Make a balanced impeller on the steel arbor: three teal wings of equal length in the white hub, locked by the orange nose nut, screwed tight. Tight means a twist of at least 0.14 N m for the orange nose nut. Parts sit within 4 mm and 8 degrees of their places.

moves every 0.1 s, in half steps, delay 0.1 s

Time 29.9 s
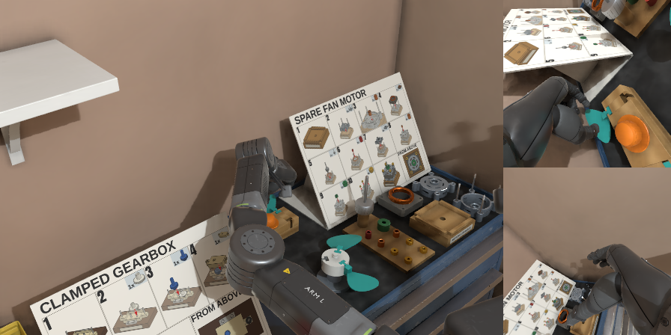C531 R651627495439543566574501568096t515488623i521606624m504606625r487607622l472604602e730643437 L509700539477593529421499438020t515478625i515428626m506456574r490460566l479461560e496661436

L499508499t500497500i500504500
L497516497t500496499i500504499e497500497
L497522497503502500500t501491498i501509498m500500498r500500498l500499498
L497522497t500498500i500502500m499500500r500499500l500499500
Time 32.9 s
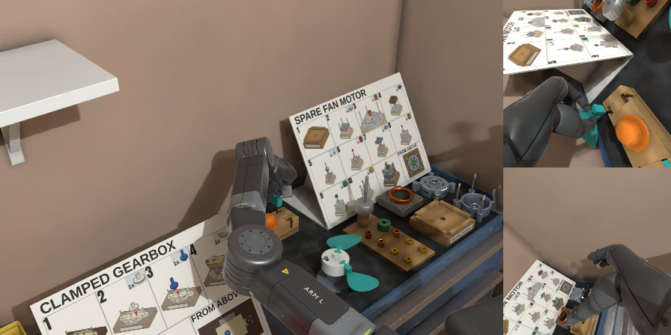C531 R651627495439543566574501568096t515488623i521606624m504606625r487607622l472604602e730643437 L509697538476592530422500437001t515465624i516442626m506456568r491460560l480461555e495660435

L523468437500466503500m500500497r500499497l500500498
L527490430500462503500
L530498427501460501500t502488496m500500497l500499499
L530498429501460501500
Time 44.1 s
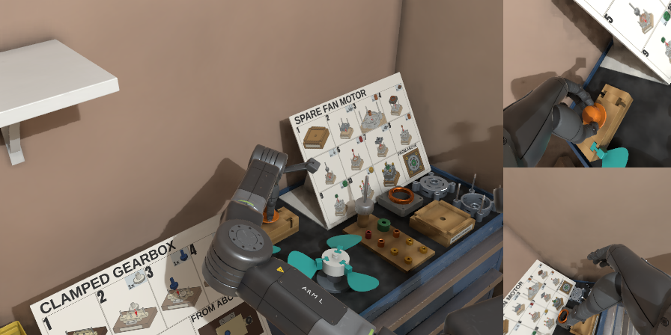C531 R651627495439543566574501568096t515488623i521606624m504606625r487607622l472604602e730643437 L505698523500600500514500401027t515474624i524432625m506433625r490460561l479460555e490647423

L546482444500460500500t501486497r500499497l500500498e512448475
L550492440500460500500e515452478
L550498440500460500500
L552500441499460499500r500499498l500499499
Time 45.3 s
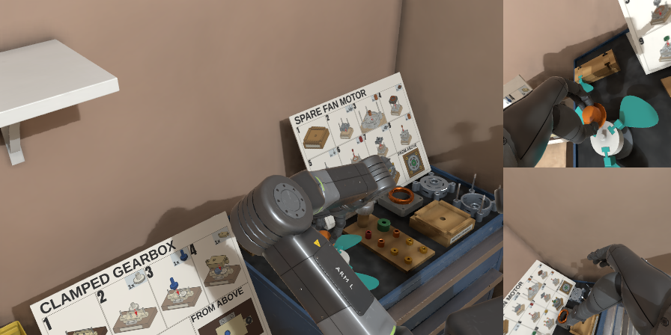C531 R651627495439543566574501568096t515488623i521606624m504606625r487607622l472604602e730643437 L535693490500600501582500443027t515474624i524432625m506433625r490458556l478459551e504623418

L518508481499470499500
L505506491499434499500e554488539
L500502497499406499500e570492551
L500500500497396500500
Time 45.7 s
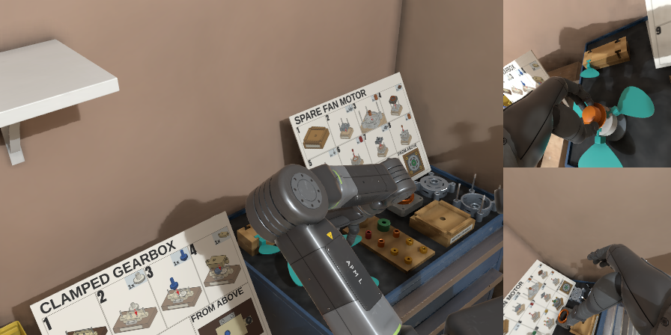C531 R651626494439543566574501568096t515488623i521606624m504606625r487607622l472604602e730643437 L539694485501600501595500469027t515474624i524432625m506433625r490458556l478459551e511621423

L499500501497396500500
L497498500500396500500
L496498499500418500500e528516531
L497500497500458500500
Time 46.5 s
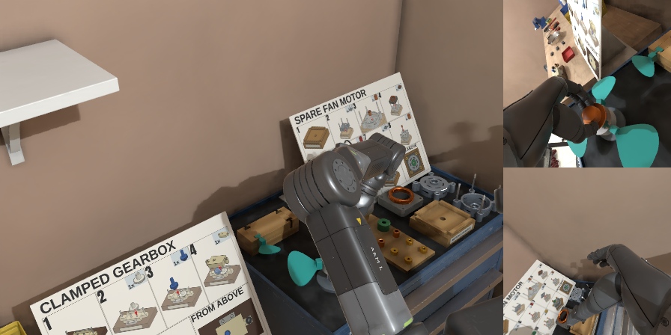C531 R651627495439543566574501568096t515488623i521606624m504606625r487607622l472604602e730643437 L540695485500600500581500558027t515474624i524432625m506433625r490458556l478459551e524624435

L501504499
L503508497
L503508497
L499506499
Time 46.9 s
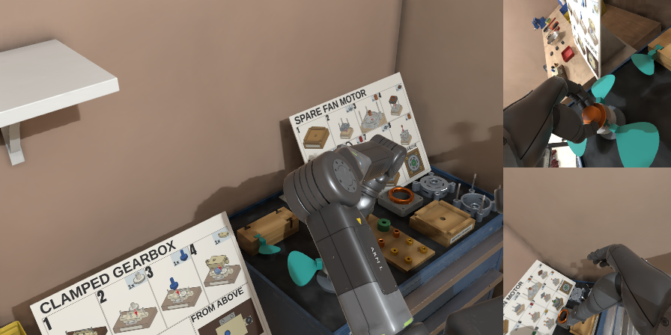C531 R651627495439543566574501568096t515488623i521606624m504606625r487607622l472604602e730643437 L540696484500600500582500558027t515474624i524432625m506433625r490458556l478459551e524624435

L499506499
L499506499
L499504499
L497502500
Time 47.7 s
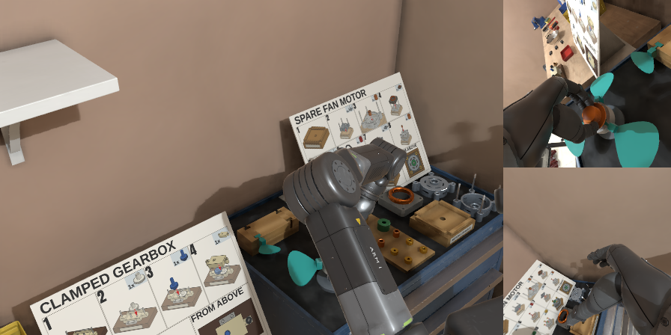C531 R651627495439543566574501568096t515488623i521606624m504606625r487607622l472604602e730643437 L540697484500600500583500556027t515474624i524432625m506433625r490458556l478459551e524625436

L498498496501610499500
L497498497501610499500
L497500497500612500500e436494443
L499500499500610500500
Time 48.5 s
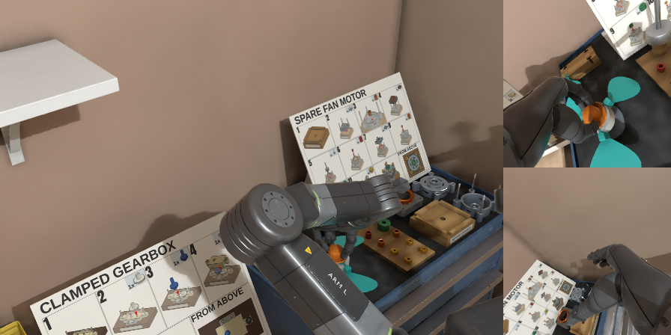C531 R651627495439543566574501568096t515488623i521606624m504606625r487607622l472604602e730643437 L540698484500600500557500418027t516474624i524431625m506432625r490458556l478459551e499625415

L499500499500604500500
L497500500500596500500e444556454
L497500500500592497500
L497500500500588497500e460572487
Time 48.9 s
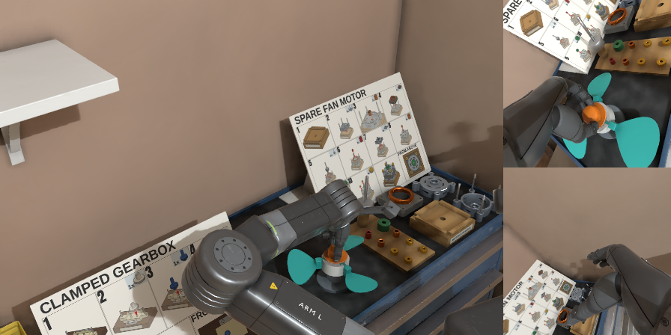C531 R651626495439543566574501568096t515488623i521606624m504606625r487607622l472604602e730643437 L540697484499600500487500401027t516474624i524431625m506432625r490458556l478459551e485637403

L497500500500586497500e465594511
L499500501500590500500e473600527
L497500500500592500500e490586543
L497500500501580499500
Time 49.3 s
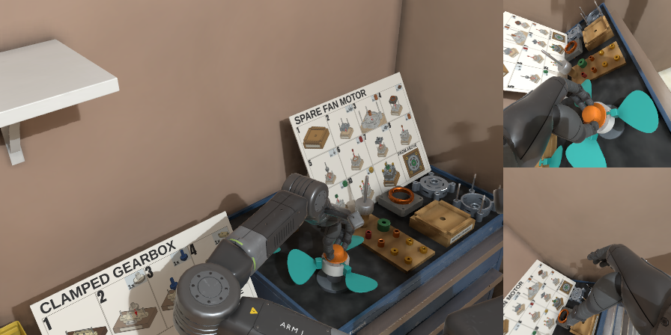C531 R651626495439543566574501568096t515488623i521606624m504606625r487607622l472604602e730643437 L540697484500600500431500428027t516474624i524431625m506432625r490458556l478459551e478654404

L500500500500558497500t499487497r500499500l500499499
L500500500500544500500
L499500499500538500500
L499500499500536500500
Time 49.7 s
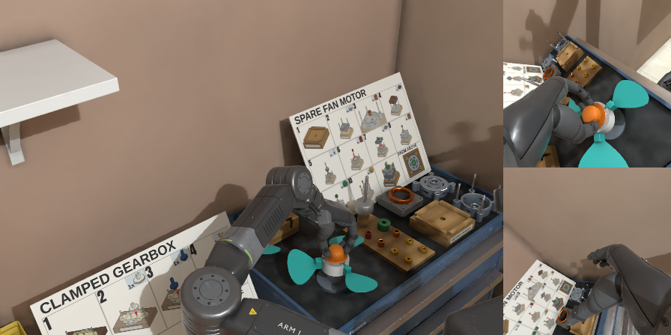C531 R651627495439543566574501568096t515488623i521606624m504606625r487607622l472604602e730643437 L540698484501600500408501461027t515474624i524432625m506432625r490457556l478458551e479662411

L499500499500538500500
L499500501500558500500
L499500501499586501500e539504566
L500500500500606500500
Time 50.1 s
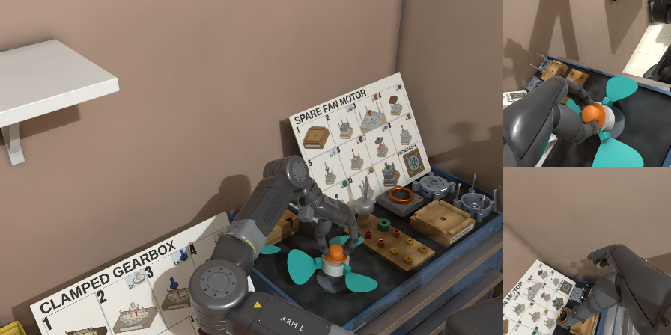C531 R651627495439543566574501568096t515488623i521606624m504606625r487607622l472604602e730643437 L540698484501600500400501496027t515474624i524432625m506432625r490457556l478458550e482664418

L500500500500612500500e563492580
L500500500500610500500
L500500500501610501500e571476568
Re501500499 L501500499501606501500e570436548
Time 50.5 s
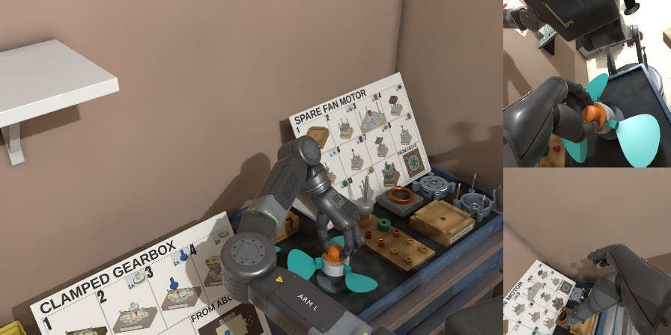C531 R651627495439543566574501568096t515488623i521606624m504606625r487607622l472604602e730643437 L540698485501600500427501568027t515474624i524432625m506433625r490457556l478458550e494664434

L501500499501596501500e570400527
L499498499500580503500e568400514
L499498499500546503500
hold
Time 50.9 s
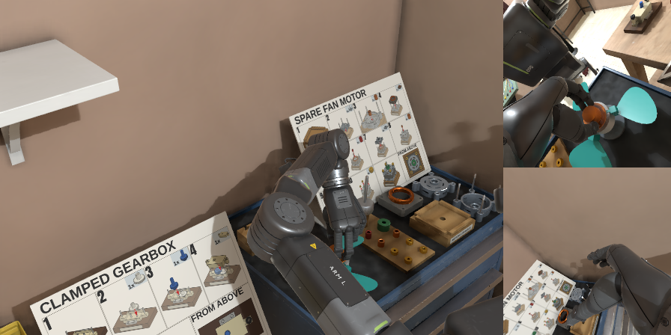C531 R651627495439543566574501568096t515488623i521606624m504606625r487607622l472604602e730643436 L540698485500600500481501598027t515474625i524432625m506433625r490457556l478458550e508648441

Le506490500
hold
L499500499500500500500
hold
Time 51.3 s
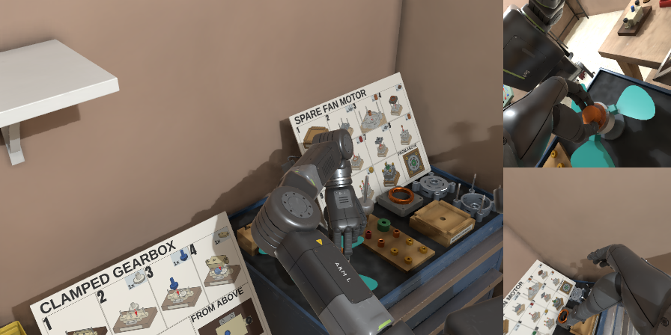C531 R651627495439543566574501568096t515488623i521606624m504606625r487607622l472604602e730643436 L540698485500600500484500599027t515474625i524432625m506433625r490457556l478458550e510645441

Lt500488497i499506499m500505498
Lt500494499i500503500m500503500
L499500499501498499500t500501500i500499500m500499500
L497500497501496499500
L497500497t500502500i500498500m500498500
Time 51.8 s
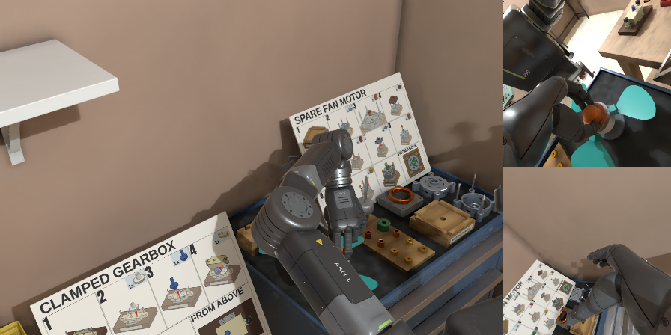C531 R651627495439543566574501568096t515488623i521606624m504606625r487607622l472604602e730643436 L540698485500600500483500599029t516475625i524431625m506432625r490457556l478458550e510645441

L497498497500496500500t500502500i500498500m500498500
L498498496500496500500t500504500i500496500m500496500
L498498496500466500500t500508500i500492500m500492500r500502503l501502504
L497498497500426500500i500494500r500502506l500501503e465496470
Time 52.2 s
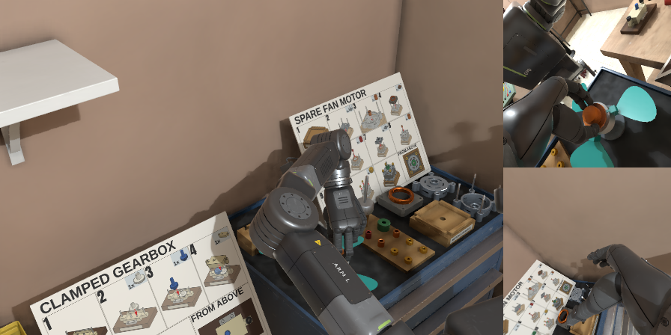C531 R651627495439543566574501568096t515488623i521606624m504606625r487607622l472604602e730643436 L540698484500600500478500598035t515478625i524428625m506429625r490457556l478458550e509645441

L496500499500398500500r500501504l501502506
L499498499500390500500r500501503l500501503e431512445
L499498499500390500500r500500502l501502503e418538435
L499498499501388499500l501501503
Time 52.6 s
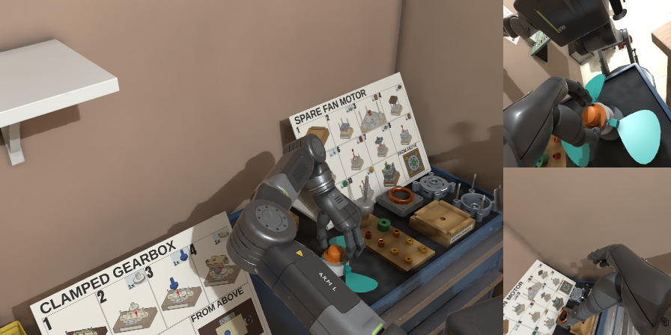C531 R651626495439543566574501568096t515488623i521606624m504606625r487607622l472604602e730643436 L540698484499600500420500561047t515484625i524423625m506423625r490459561l478461556e499646433

L499498499501388499500r500500502
L499494499501388499500t500499500r500500502
L499498499501388499500r500500502e460476411
L500498500501390499500r500500502l500499501
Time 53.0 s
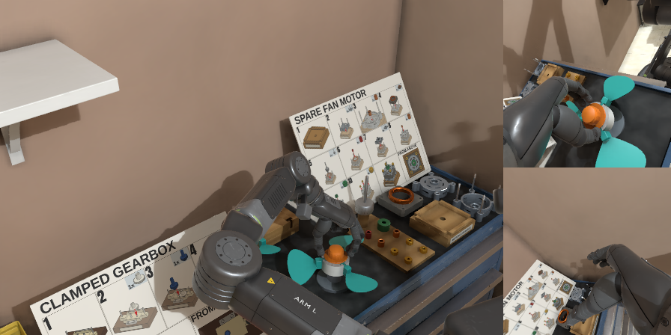C531 R651627495439543566574501568096t515488623i521606624m504606625r487607622l472604602e730643436 L540698484499600499401499486047t515484625i524423625m506423625r490459564l479462559e485649417

L500496500501394499500e494444427
L500498500501404499500
L500498500503410500500r500501501e535412456
L501498501503416500500
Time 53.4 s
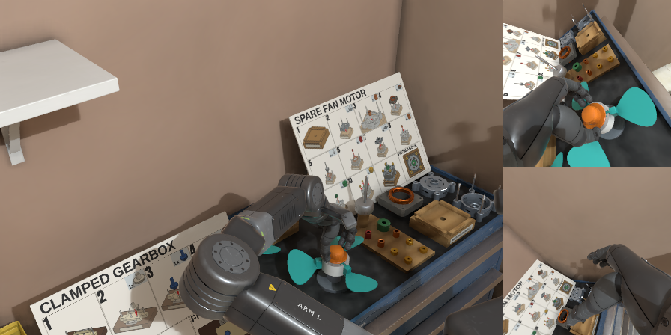C531 R651627495439543566574501568096t515488623i521606624m504606625r487607622l472604602e730643436 L540698484500600499435500424046t515484625i524423625m506423625r490459565l479461560e484639403

L500496500501420501500e586384484
L500498500500422500500e599392496
L497496500500426500500e586422504
L497500500500430500500e559458513
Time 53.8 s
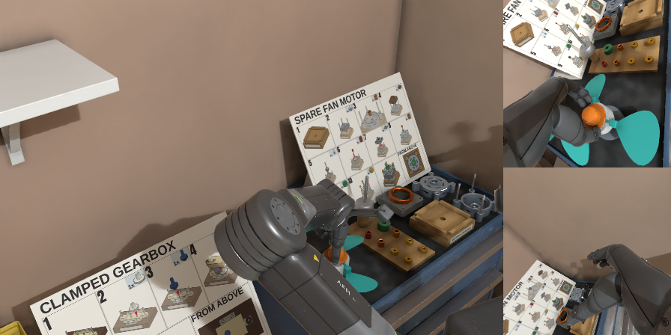C531 R651626494439543566574501567096t515488623i521606624m504606625r487607622l472604602e730643436 L540698484500600500487500401046t515484625i524423625m506423625r490460566l479461560e499617399

L496500502500426500500e535484527
L496500502500410500500e523502546
L497500503500396500500e517518567
L499500501500390500500e515532584
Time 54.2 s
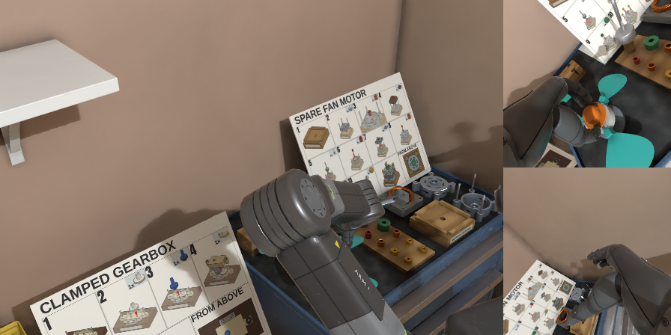C531 R651627494439543566574501568096t515488623i521606624m504606625r487607622l472604602e730643436 L540698484500600500543500410046t515484625i524423625m506423625r490460566l479461560e508612404

L499500501499390499500e515542593
L499500499499388499500e534532586
L499502499499388499500
L500500497499388499500
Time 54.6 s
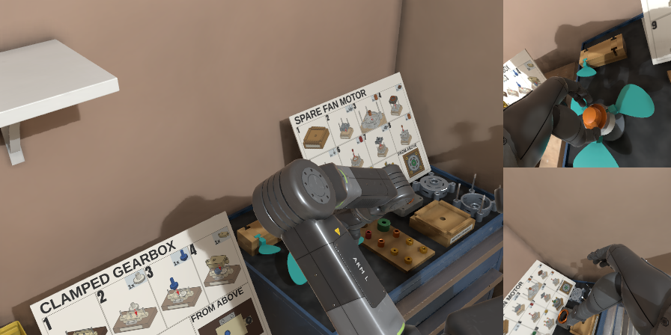C531 R651627495439543566574501568096t515488623i521606624m504606625r487607622l472604602e730643436 L540698485500600501594500467046t515484625i524423625m506423625r490460566l479461560e512619421

L500500497499388499500e544532565
L499500499497390500500
L499502499499402499500
L499500499499442499500
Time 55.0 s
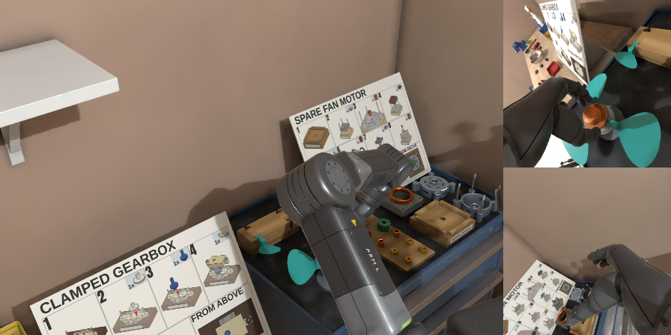C531 R651627495439543566574501568096t515488623i521606624m504606625r487607622l472604602e730643436 L540698484500600500590500543046t515484625i524423625m506423625r490460566l479461560e521624433

hold
L499498499500498500500
hold
Lt500498500i500501500m500501500
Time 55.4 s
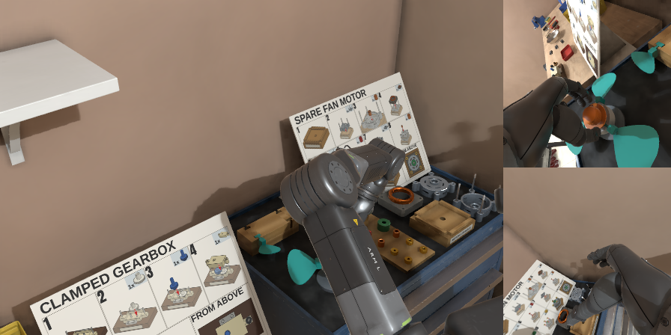C531 R651627495439543566574501568096t515488623i521606624m504606625r487607622l472604602e730643436 L540698484500600500581500558046t515484625i524423625m506423625r490460566l479461560e523626436

L497500500500502500500t500495500i500505500m500505500
Lt500495500
L497500497500504500500t500495500i500505500m500505500
Lt500495500i500505500m500505500
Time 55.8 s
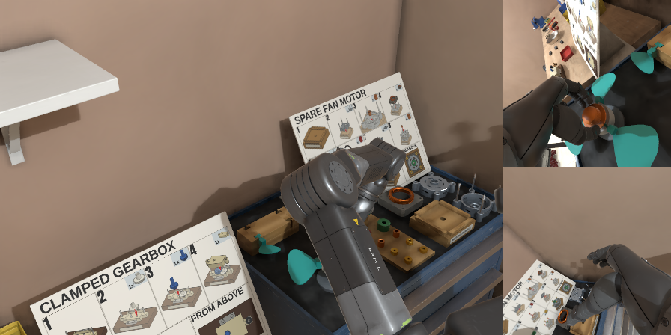C531 R651627495439543566574501568096t515488623i521606624m504606625r487607622l472604602e730643436 L540698484500600500582500557038t515480625i524427625m506427625r490460566l479461560e523626436

L497498500500504500500t500495500i500505500m500505500
L497498500500504500500t499495500i500505500m500505500
L497500500500532500500t500500499i500505500m500505500
L497500500501568499500i500505500m500505500e481482474
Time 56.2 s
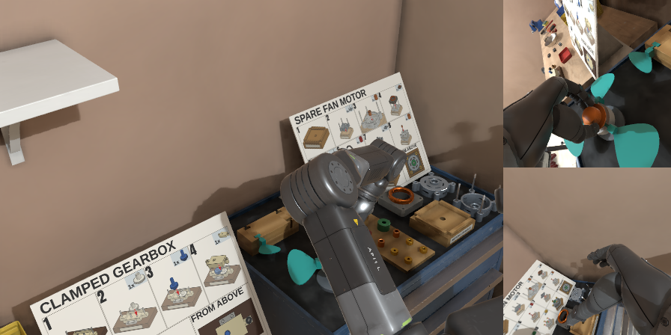C531 R651627495439543566574501568096t515488623i521606624m504606625r487607622l472604602e730643436 L540698484500600500585500553029t515477625i524432625m506432625r490460566l479461560e523625436

L499500499500596500500t500496499i500501500m500501500
L499498499500606500500t500488498i499502499m500502498r500500499l500500499
L500500500500610500500t500483497i499504499m500504498r500500497l500500497e441492446
L499500501500610500500t500482496i499507498m500506497
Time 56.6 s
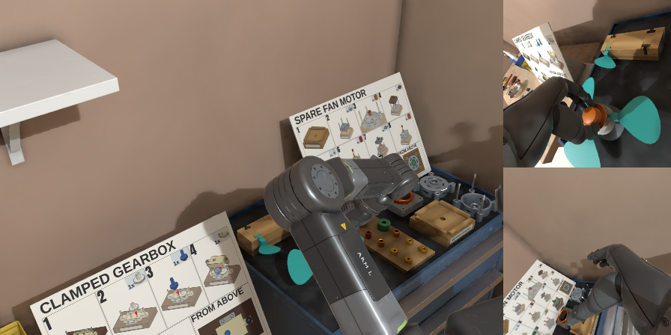C531 R651627495439543566574501568096t515488623i521606624m504606625r487607622l472604602e730642436 L540698484500600500599500489027t516476624i524433626m506433625r490460566l479461559e516622429

L497498500500612500500t500484496m500507498r500500497
L497500500501612499500r500500497l501499498e412528430
L497500500501610499500l501499498
L497500500500610500500r500500497l501499498
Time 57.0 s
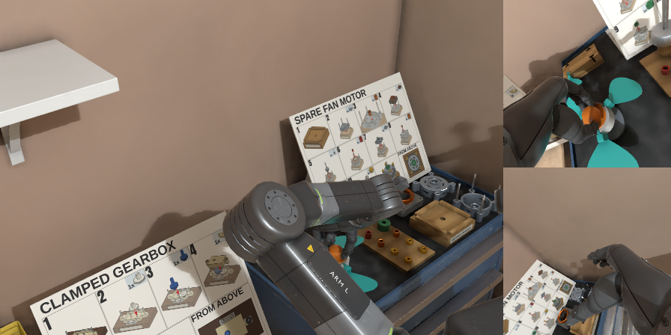C531 R651627494439543566574501568096t515488623i521606624m504606625r487607622l472604602e730643436 L540698484500600500561500421026t515475624i524434625m506433625r491460562l479460556e500625416

L497500500500606500500r500500497l500500498e427558438
L497500500500598500500
L497500500501592499500r499499497l500500498
L499500501500590497500
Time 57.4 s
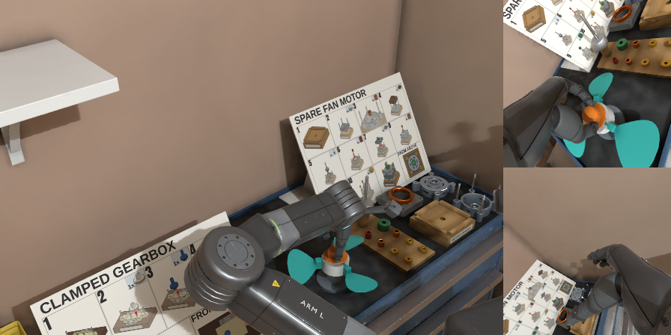C531 R651627495439543566574501568096t515488623i521606624m504606625r487607622l472604602e730643436 L540698484499600500492500400026t515474624i524433625m506433625r491460559l479460554e485636404

L499500501499586499500e467570500
L499498501499570499500m500508497r500499499l500499498e476570514
L499500501501550499500t500486497m500507497e484560515
L499500501501538499500t500488497i498506498r500499499
